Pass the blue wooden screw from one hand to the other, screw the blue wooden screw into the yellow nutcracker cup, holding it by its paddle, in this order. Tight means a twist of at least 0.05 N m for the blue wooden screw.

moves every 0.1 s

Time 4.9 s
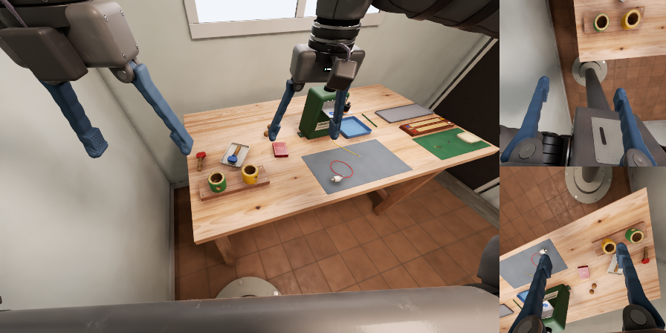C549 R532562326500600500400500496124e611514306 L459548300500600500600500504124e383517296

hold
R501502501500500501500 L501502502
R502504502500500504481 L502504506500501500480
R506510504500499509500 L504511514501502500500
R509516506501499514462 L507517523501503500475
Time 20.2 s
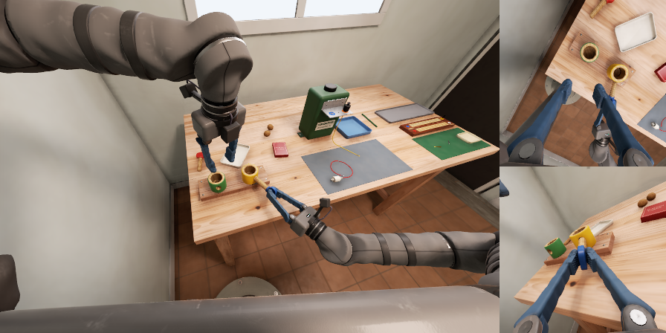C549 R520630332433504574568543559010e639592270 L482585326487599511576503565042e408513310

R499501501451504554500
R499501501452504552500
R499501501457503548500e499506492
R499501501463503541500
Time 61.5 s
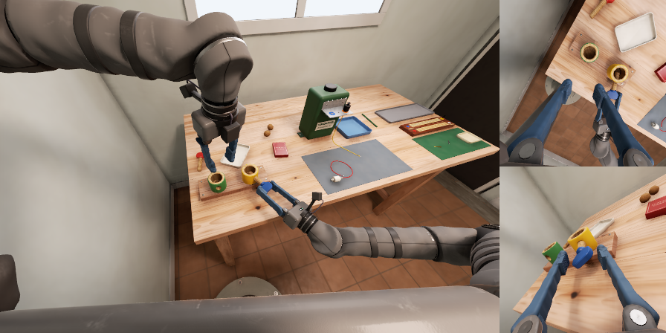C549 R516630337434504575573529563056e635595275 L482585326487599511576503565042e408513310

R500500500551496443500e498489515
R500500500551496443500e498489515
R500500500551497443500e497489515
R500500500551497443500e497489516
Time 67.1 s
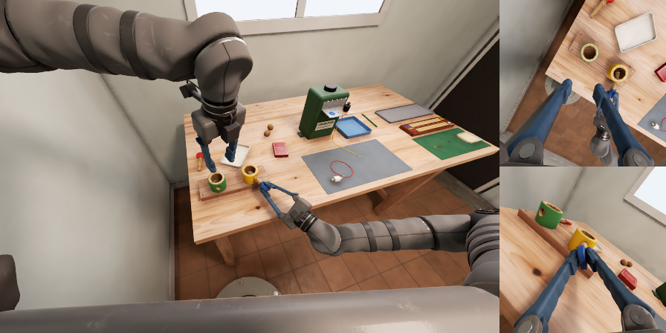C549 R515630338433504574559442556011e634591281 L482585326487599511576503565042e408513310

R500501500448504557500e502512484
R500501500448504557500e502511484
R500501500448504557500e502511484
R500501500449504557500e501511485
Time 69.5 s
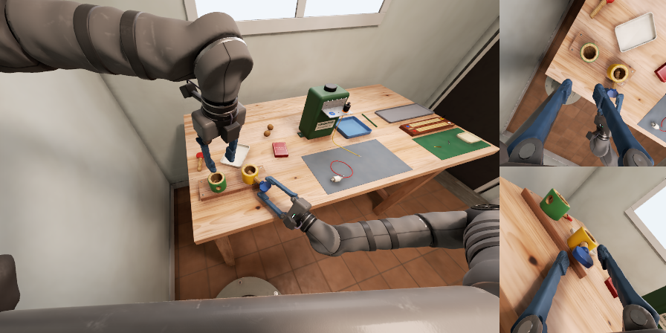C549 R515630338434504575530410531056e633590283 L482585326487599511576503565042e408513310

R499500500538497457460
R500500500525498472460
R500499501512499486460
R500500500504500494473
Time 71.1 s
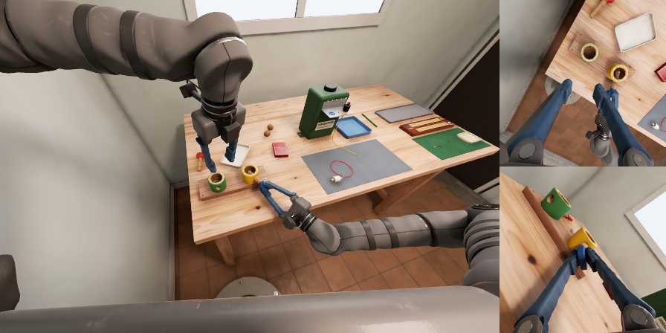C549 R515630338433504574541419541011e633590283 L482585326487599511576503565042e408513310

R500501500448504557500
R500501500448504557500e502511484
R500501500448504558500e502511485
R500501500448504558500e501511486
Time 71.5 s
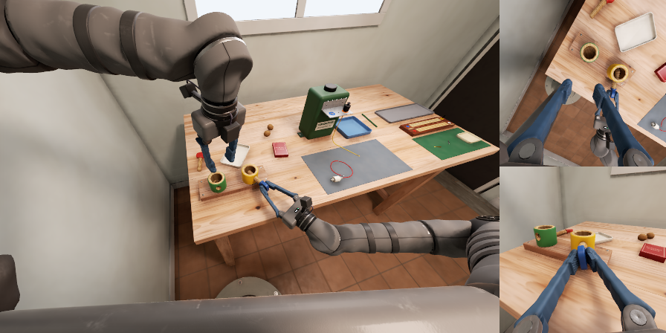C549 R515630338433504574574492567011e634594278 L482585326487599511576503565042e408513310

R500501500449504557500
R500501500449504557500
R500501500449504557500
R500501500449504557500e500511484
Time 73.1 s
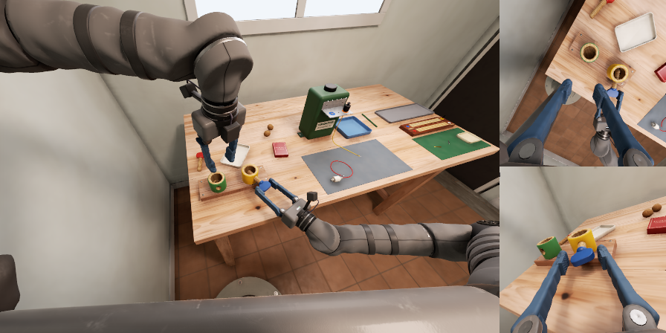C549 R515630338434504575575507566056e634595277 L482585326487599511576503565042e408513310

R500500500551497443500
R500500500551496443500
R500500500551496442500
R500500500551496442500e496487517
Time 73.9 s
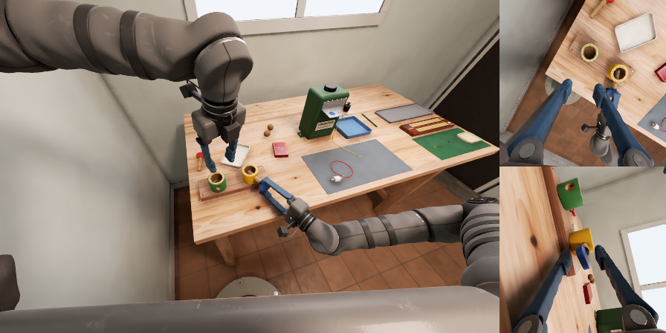C549 R515630338434504575503400508035e632588287 L482585326487599511576503565042e408513310

R499500500473501530473
R500501500457502548500
R500501500450503555500e504511485
R500501500449504557500e503511485
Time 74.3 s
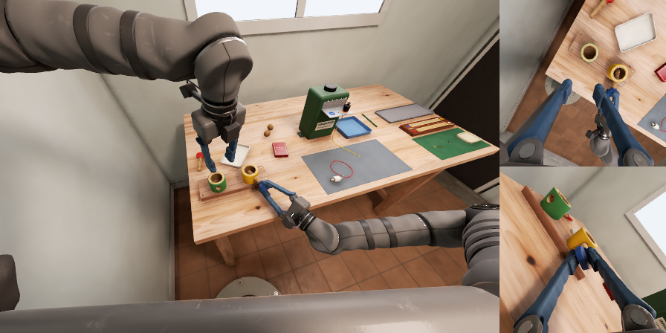C549 R514630339433504574541419541016e633591283 L482585326487599511576503565042e408513310

R500501500448504557500e503511485
R500501500449504558500e502512484
R500501500448504558500
R500500500449504558497
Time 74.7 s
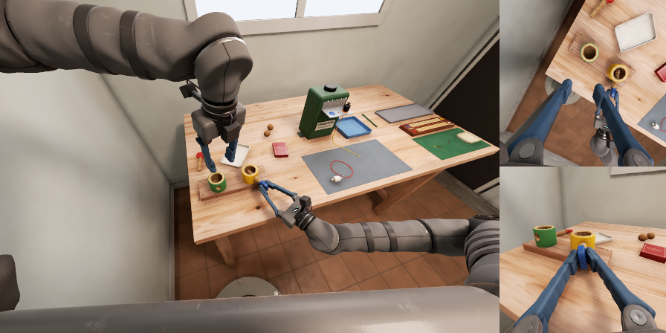C549 R514630339433504574574493567011e633594278 L482585326487599511576503565042e408513310

R500500500449504557500
R501500500449504557500
R501501500449503557500e501510484
R501501500449503557500e501510485
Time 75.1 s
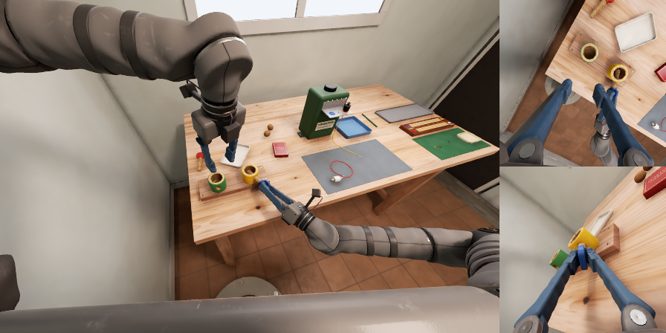C549 R514630339433504574554572544011e634598273 L482585326487599511576503565042e408513310

R501501500451503555540e500510486
R501501500461503543540
R501501500477503525540
R500500500503501496536
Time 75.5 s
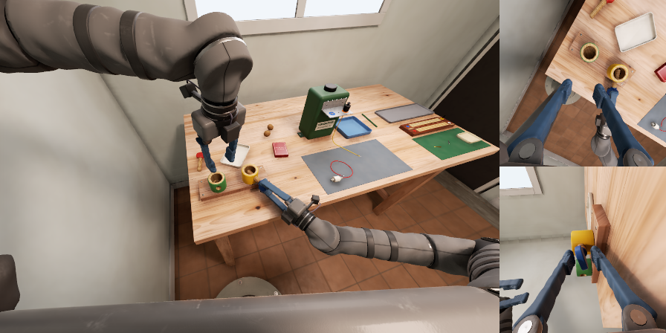C549 R514630339433504574508600502046e634601268 L482585326487599511576503565042e408513310

R500499500527499470500
R500500500543497452500
R500500500549496445500e500488517
R500500500551496443500e500487519
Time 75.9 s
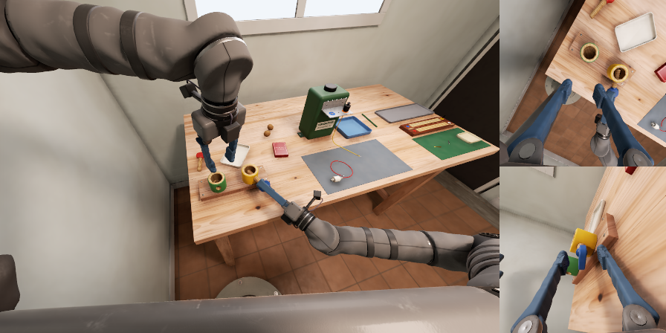C549 R514630339434504575546581536056e634599272 L482585326487599511576503565042e408513310

R500500500551497443500e499487519
R500500500551497443500
R500500500551497443500
R500500501551496443500
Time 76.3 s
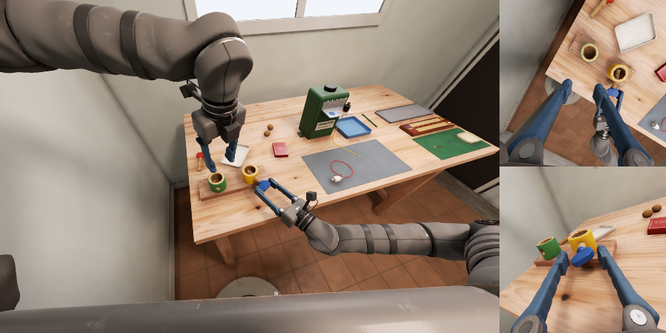C549 R514630339434504575575507566056e633595277 L482585326487599511576503565042e408513310

R500500501551496443500e498487517
R500500500551496443500e497487518
R500500500551497443500e496487519
R500499500551497443500
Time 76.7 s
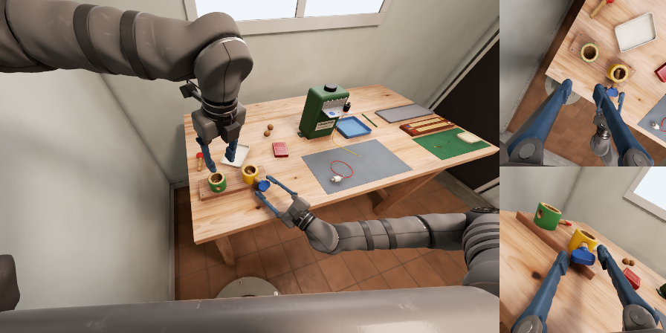C549 R514630339433504574550428549056e633591283 L482585326487599511576503565042e408513310

R500500500549497445460
R500500500538498457460
R500500500525499471460
hold
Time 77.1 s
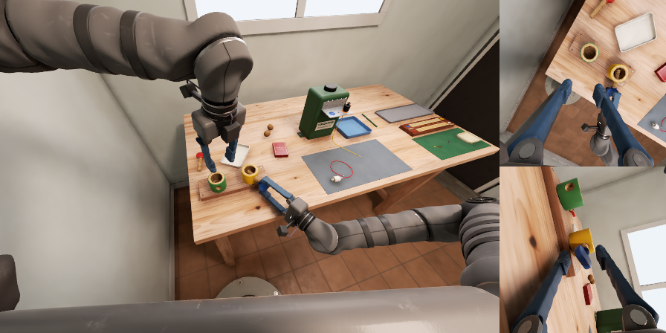C549 R514630339434504575502400507040e631588287 L482585326487599511576503565042e408513310

R500500500505500494468
hold
hold
hold
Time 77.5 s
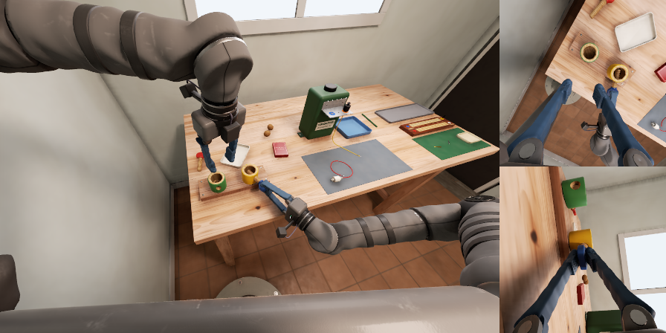C549 R514630339434504575497400502011e631588288 L482585326487599511576503565042e408513310

R500501499499499500497
hold
hold
hold
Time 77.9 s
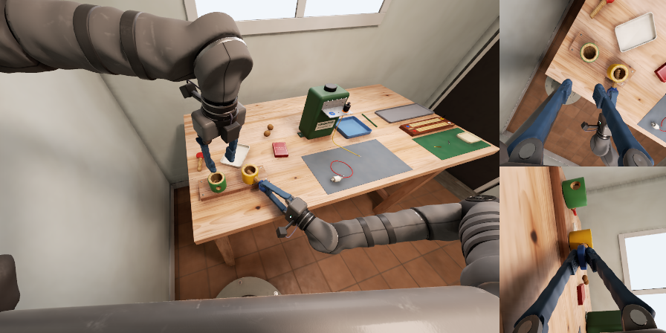C549 R514630339434504575497400503011e631588288 L482585326487599511576503565042e408513310

R500501499483501518500
R500501500467502537500e503507491
R500501500454503552500e504510486
R500501500450503556500e503512485
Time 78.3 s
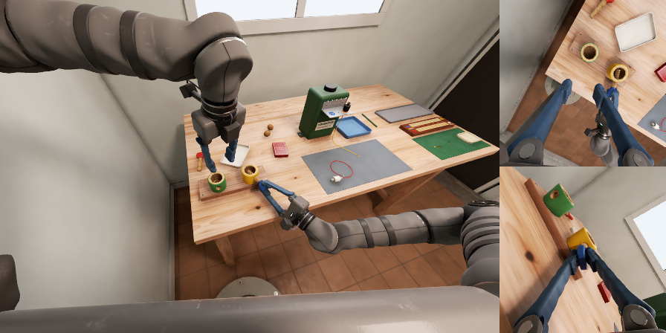C549 R514630339433504574534413535011e632589285 L482585326487599511576503565042e408513310

R500501500449504557500e504513483
R500501500448504557500e503513483
R500501500448504557500e503513483
R500501500448504557500e502512484
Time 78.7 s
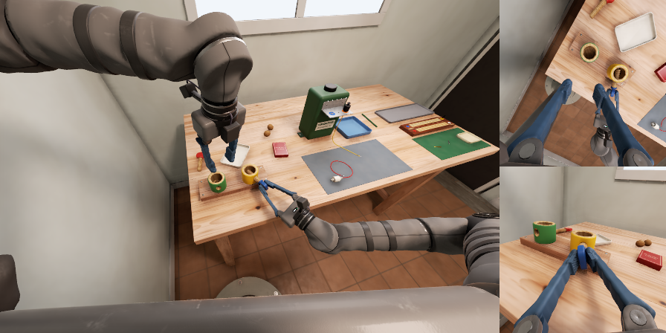C549 R514630339433504574573482566011e633593280 L482585326487599511576503565042e408513310

R500500500449504557500e502512484
R500500500449504557500e501512484
R500500500449504557500e501512483
R500500500449504557500e501512483
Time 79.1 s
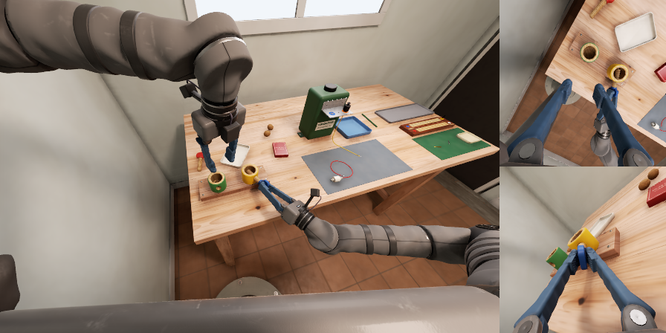C549 R514630339433504574560563550011e634597275 L482585326487599511576503565042e408513310

R500501500448504558500e500512483
R500501500451504555540
R501501501462503543540
R501501500478502525540
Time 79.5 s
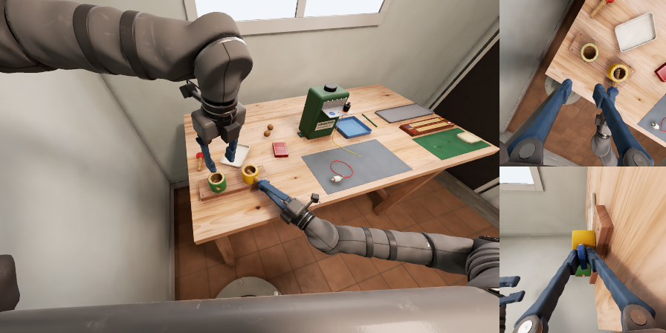C549 R513630339433504574511599504011e634601270 L482585326487599511576503565042e408513310

R501501500503500496540
R501501500526499470540
R500500500543498453524
R500499501549497445500e499488518
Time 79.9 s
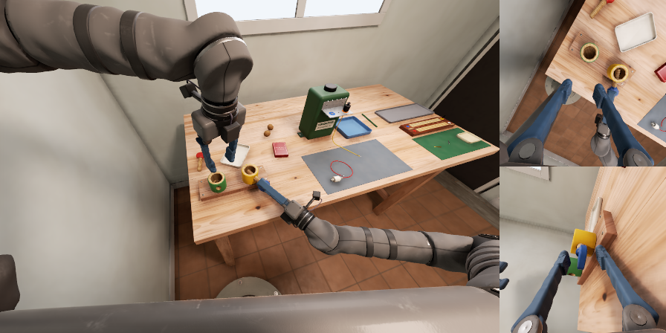C549 R514630339434504575539587530055e634600270 L482585326487599511576503565042e408513310

R500499501551497443500e499487519
R500499501551497443500e499486520
R500500500551496443500
R500500500551496443500
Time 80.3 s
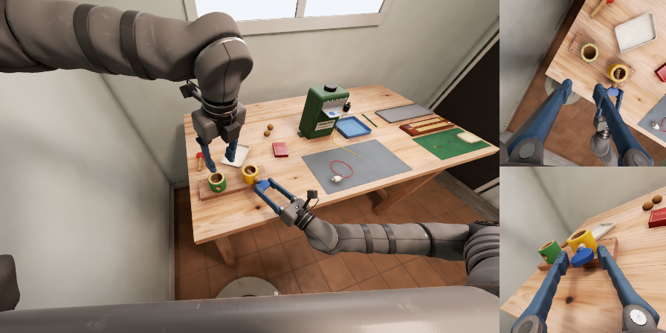C549 R514630339434504575574518565056e633596277 L482585326487599511576503565042e408513310

R500500500551496442500
R500500500551497443500e497488517
R499500500551497443500e496487518
R499500500551497443500e495487519
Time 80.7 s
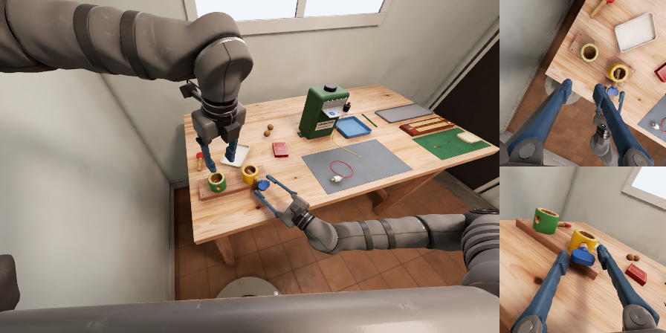C549 R514630339434504575556436553056e632592282 L482585326487599511576503565042e408513310

R500500501551497443500e495487518
R500500500549497445460
R500500500538497457460
R500500500522498474460
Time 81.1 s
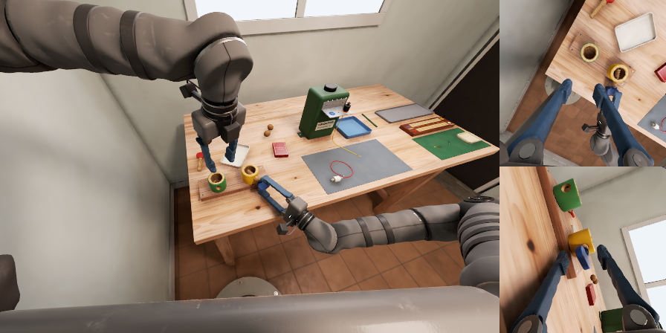C549 R514630339433504575506401510056e631589287 L482585326487599511576503565042e408513310

R500500500496500504500
R500500500473502530500
R500500500457503548468e504511486
R500501500450503555500e504511485
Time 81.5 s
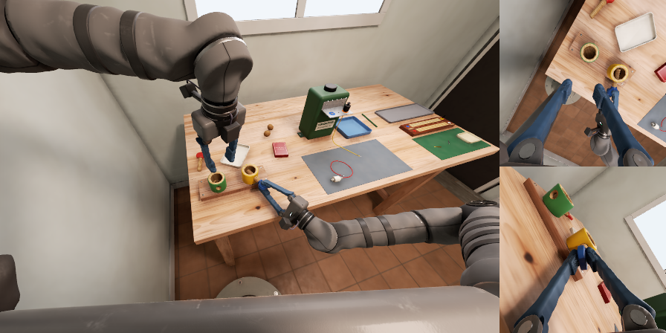C549 R513630340433504575534413536011e632590285 L482585326487599511576503565042e408513310

R500501500449503557500e504511484
R500501500449504557500e503512483
R500501500449504557500e503513483
R500501500448504557500e502513483
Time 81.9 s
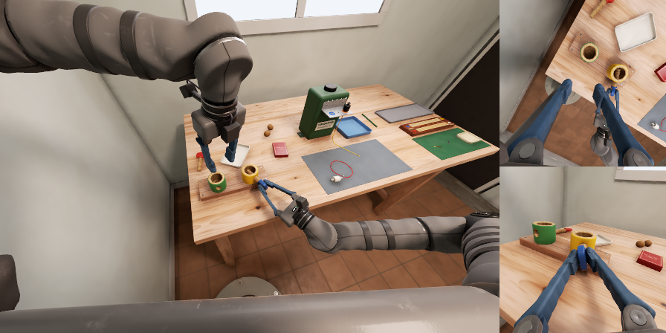C549 R513630340433504574573482566011e633594281 L482585326487599511576503565042e408513310

R500501500448504557500e502512483
R500501500448504557500e502512483
R500501500449504557500e501513483
R500501500449504557500e500513483
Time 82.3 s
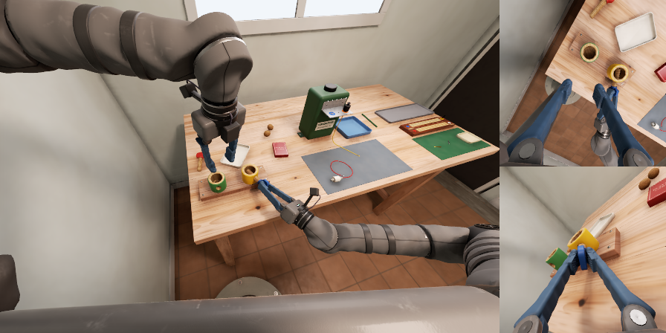C549 R513630340433505574559564549011e633597275 L482585326487599511576503565042e408513310

R500501500449504557500e500513482
R500501500451504555540e500513482
R501501500462503543540e499510486
R501501500477502526540
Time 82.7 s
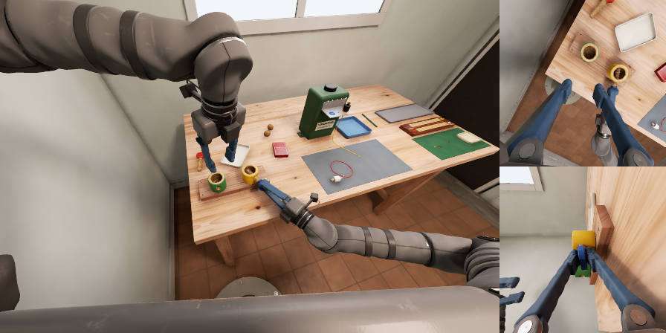C549 R513630340433504574511599504011e633601270 L482585326487599511576503565042e408513310

R501501500503500496540
R500500500527499470540
R500500500543498452519
R500500500549497445500
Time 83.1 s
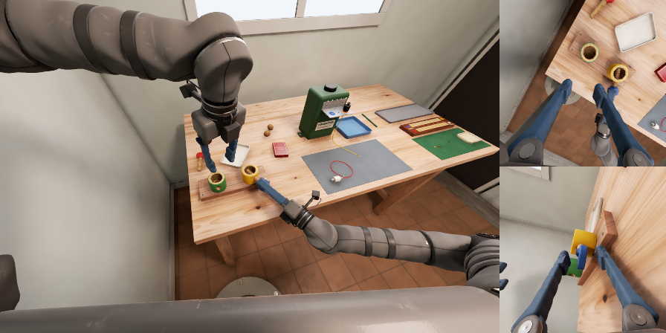C549 R513630340434504575540587530054e633601271 L482585326487599511576503565042e408513310

R500500500551497443500e499487519
R500500500551496443500
R500499501551496443500
R500500501551496443500
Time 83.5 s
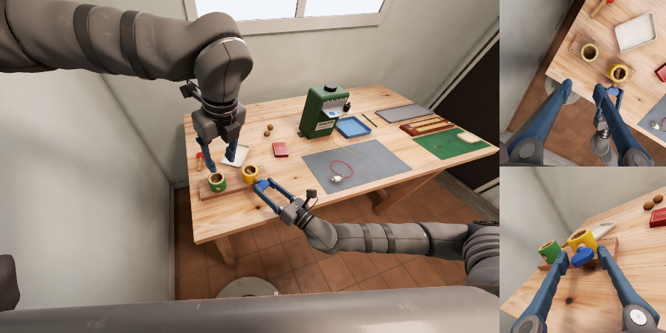C549 R513630340434504575574518565056e633596277 L482585326487599511576503565042e408513310

R500500500551497443500e497487518
R499500500551497443500
R500500500551497443500
R500500500551497443500
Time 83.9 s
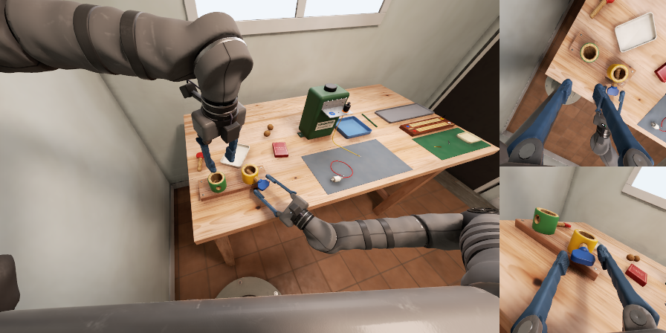C549 R513630340434504575556436553056e632593282 L482585326487599511576503565042e408513310

R500500500551497442500e496486518
R500500500549497445460e495486519
R500500500538497457460
R500500500524498472460
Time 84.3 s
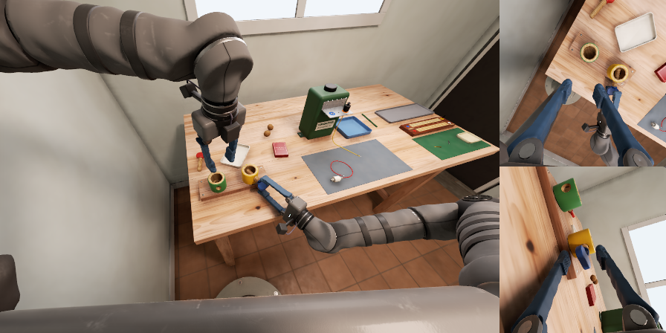C549 R513630340434504575505401510040e630589288 L482585326487599511576503565042e408513310

R500500500512499486460
R500500500505500494481
R500500500
hold
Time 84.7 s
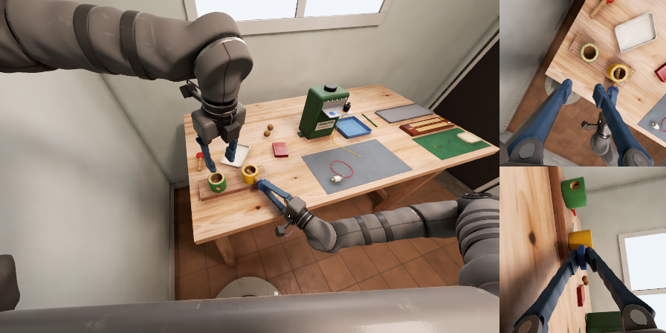C549 R513630340434504575497400503011e630588289 L482585326487599511576503565042e408513310

R500501500499500500500
hold
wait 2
R500501500483501518500
R500501500467502536500
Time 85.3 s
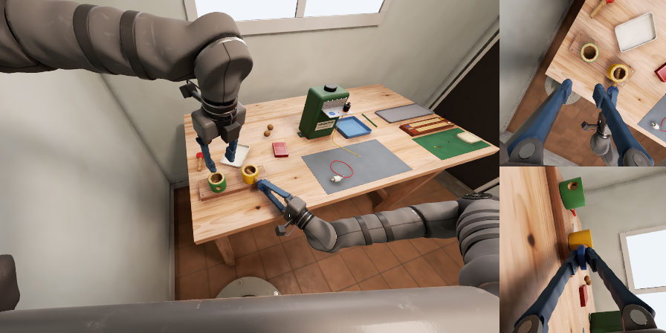C549 R513630340433504575505401511011e630588289 L482585326487599511576503565042e408513310

R500501500454503551500
R500501500450504556500e504513483
R500501500448504558500e503513484
R500501500448504558500e503513484
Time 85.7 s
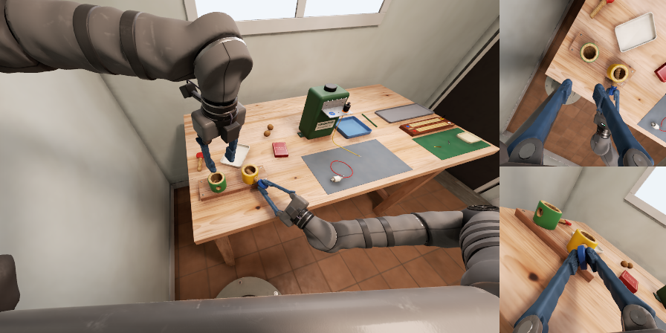C549 R513630340433504574559442556011e632592284 L482585326487599511576503565042e408513310

R500501500448504558500e503513483
R500501500448504557500e502513483
R500501500448504557500e502513483
R500501500448504557500e501513483
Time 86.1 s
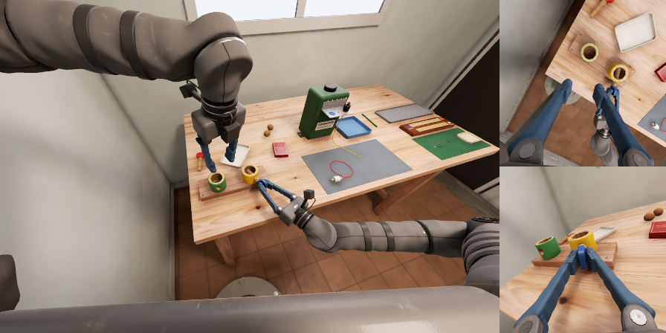C549 R513630340433505574573525564011e633596278 L482585326487599511576503565042e408513310

R500501500449504557500e501513482
R500501500449504558500e500514482
R500501500449504558500
R500501500451504555540
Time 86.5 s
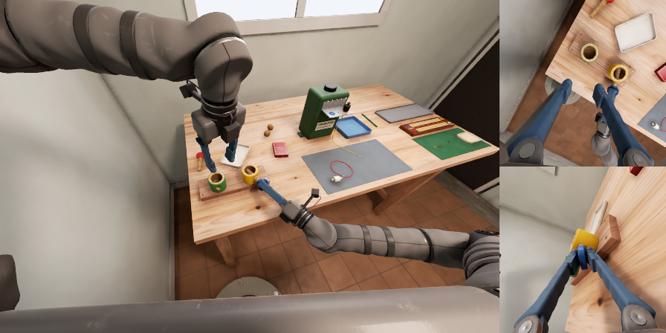C549 R513630340433504574535590526011e633600273 L482585326487599511576503565042e408513310

R500501500461503543540
R500501500477502525540
R500501500503500496540
R500500501527499471538
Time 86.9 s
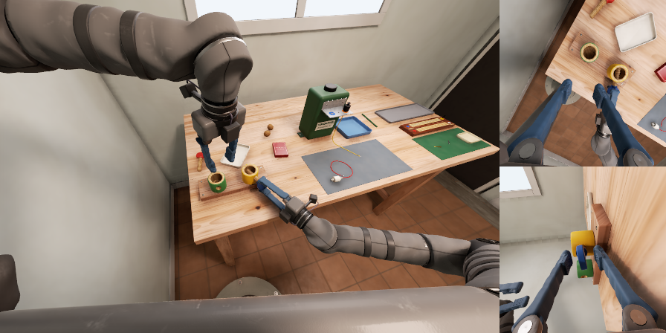C549 R513630340433505574513599506051e633603269 L482585326487599511576503565042e408513310

R500500500543497453500e500488517
R501500500549497445500e500486520
R501500500551497443500e500485520
R500500500551497443500e499486518
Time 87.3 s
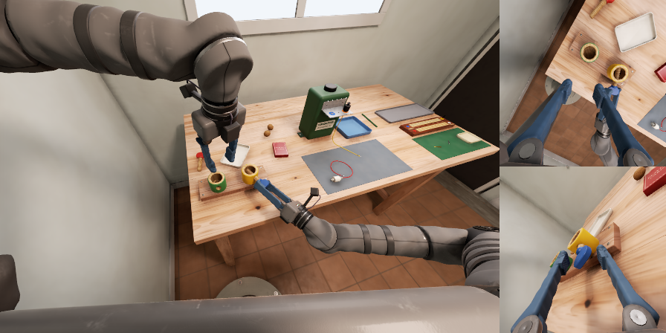C549 R513630340434504575563558552056e633599274 L482585326487599511576503565042e408513310

R500500501551496443500e499487518
R500500501551496443500e498487518
R500500501551497442500e498487517
R500500500551497443500e497488517
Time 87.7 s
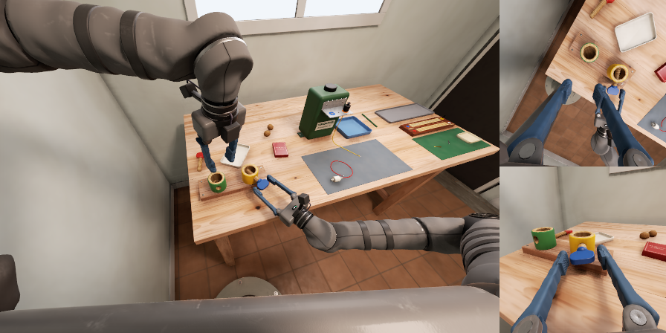C549 R513630340434504575572475565056e632594280 L482585326487599511576503565042e408513310

R499500500551497443500e496488517
R500500500550497443500e496487518
R500500500551497443500
R500500500549497445460
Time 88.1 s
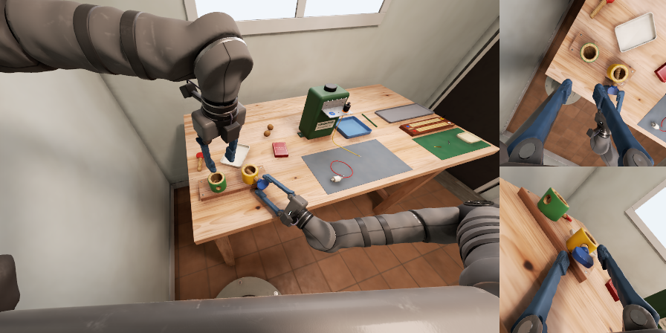C549 R513630340434504575530410531056e631590286 L482585326487599511576503565042e408513310

R500500500538497457460
R500500500523498473460
R500500500502500496500
R499500500486501515463
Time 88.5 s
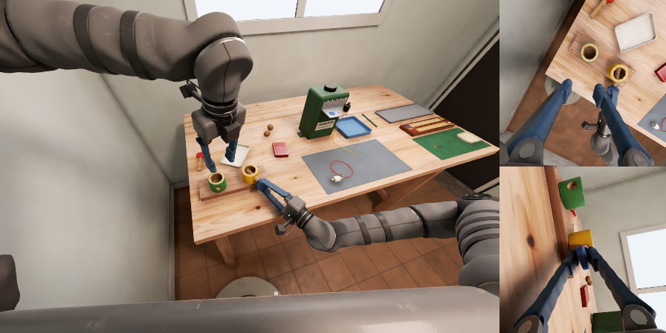C549 R513630341434504575503400509011e630588289 L482585326487599511576503565042e408513310

R500500500475502528500e502506493
R500501500470502533500
R500501500469502535500
R500501500469502535500
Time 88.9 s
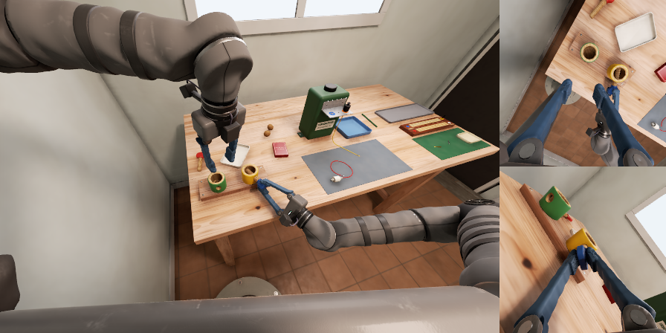C549 R513630341433504574537415538013e631590286 L482585326487599511576503565042e408513310

R500501500468503535500
R500500500507499492500
hold
hold
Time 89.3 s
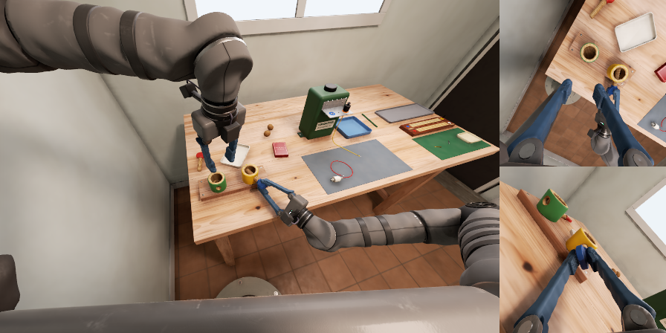C549 R513630341433504574536414537012e631591285 L482585326487599511576503565042e408513310

hold
hold
R500500500498500502529
hold
hold
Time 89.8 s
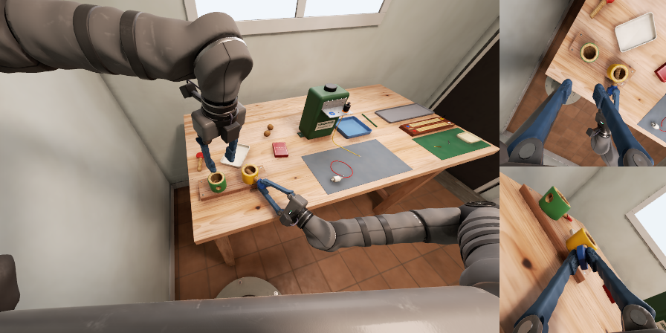C549 R513630341433504574534413535012e631591285 L482585326487599511576503565042e408513310

hold
hold
hold
R501500499500500500500
R502500497
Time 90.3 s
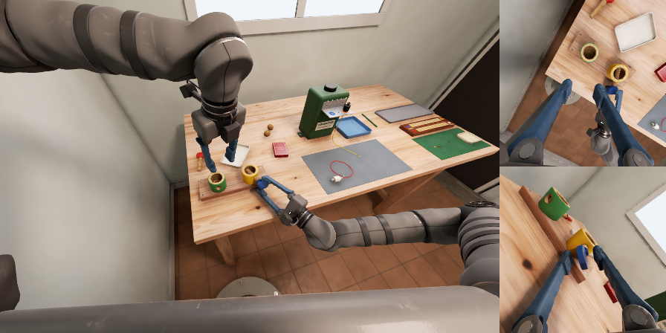C549 R513630341433504574535413536040e631591285 L482585326487599511576503565042e408513310

R506499493e504496497
R510498488
R515495483
R520490478501500501500
